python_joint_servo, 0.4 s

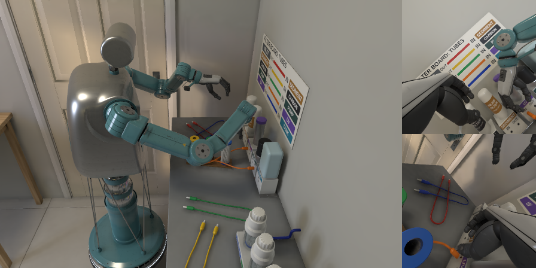R joints 68 23 -43 73 72 -79 -46, 599 -129 130, 13 -4 -99, 25 97 0, 28, tips 15 25 124, 21 68 125, 4 68 125. L joints 60 13 -46 118 11 -83 39, 550 -3 282, 52 -20 -83, -77 30 -56, 27, tips 15 -25 125, 21 -67 125, 4 -68 125. Torso joints 315. Base. Camera 46 -1133 928, 27 77 -58, 95 -31 3
right.servo_j([1.179, 0.410, -0.742, 1.271, 1.264, -1.384, -0.796])
right.gripper.move(0.028)
right.move_thumb(0.015, 0.025, 0.124)
right.move_index(0.021, 0.068, 0.125)
right.move_middle(0.004, 0.068, 0.125)
left.servo_j([1.054, 0.219, -0.797, 2.058, 0.186, -1.448, 0.685])
left.gripper.move(0.027)
left.move_thumb(0.015, -0.025, 0.125)
left.move_index(0.021, -0.067, 0.125)
left.move_middle(0.004, -0.068, 0.125)
torso.move(0.315)
base.move(0.000, 0.000, 0.000)

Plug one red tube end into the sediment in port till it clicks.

right.servo_j([1.195, 0.527, -0.669, 1.608, 1.325, -1.558, -0.468])
right.gripper.move(0.041)
right.move_thumb(0.015, 0.017, 0.124)
right.move_index(0.021, 0.077, 0.125)
right.move_middle(0.004, 0.077, 0.125)
left.move_index(0.021, -0.068, 0.125)
left.move_middle(0.004, -0.067, 0.125)
